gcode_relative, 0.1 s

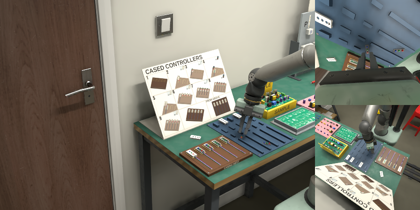R 401 81 40, 0 27 -96, -84 -52 -14, 12. Camera -548 1130 857, 74 -50 -45, -56 -83 -2

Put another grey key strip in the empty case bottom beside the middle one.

G91 G1 X0.6 Y0.4 Z-3.7
